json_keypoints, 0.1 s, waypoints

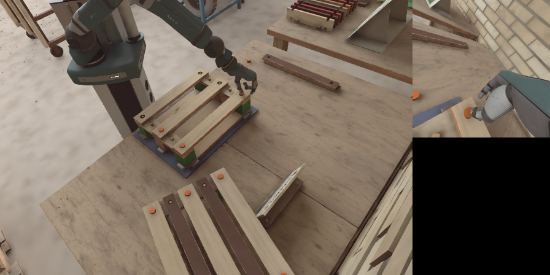R 244 647 986, 0 0 -100, 30 96 0, 14, tips 15 27 124, 15 68 125, 7 43 74. Base. Camera 1081 549 1738, -63 -8 -77, 3 99 -12
{"arm": {"points": [243.6, 647.2, 1105.6, 238.7, 631.2, 985.5, 248.7, 663.7, 985.6], "thumb": [15.3, 26.6, 124.1], "index": [15.4, 67.7, 125.1], "middle": [6.7, 43.4, 73.7]}, "base": [0.0, 0.0, 0.000]}

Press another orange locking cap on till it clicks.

{"arm": {"points": [244.0, 646.8, 1081.6, 238.7, 631.3, 961.5, 248.6, 663.6, 961.6], "thumb": [15.4, 27.7, 124.1], "index": [15.3, 66.9, 125.1], "middle": [6.7, 43.5, 73.2]}, "base": [0.2, 0.0, 0.000]}
